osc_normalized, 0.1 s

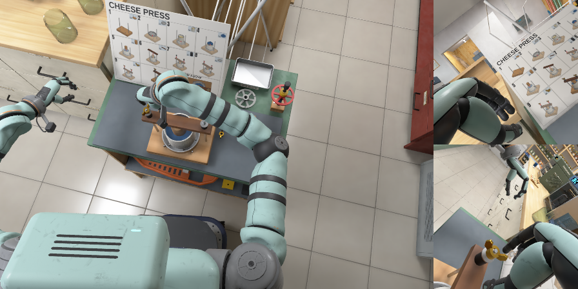R 486 64 243, 1 -1 -100, 39 92 0, 30, tips 13 10 104, 13 69 106, 6 36 62. L 537 332 204, 37 -28 -89, -89 17 -42, 15, tips 13 -25 104, 18 -53 105, 4 -53 105. Base. Camera 132 -151 1069, 29 2 -96, 6 -100 0

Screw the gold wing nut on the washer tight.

[-0.013, -0.045, 0.001, 0.000, 0.000, 0.000, 0.25, 0.000, 0.000, 0.000, 0.000, 0.000, 0.000, 0.000, 0.000, 0.000, 0.000, 0.000, 0.000, 0.000, 0.000, 0.000, 0.62, 0.000, 0.000, 0.000, 0.000, 0.000, 0.000, 0.000, 0.000, 0.000, 0.000, 0.000, 0.000]
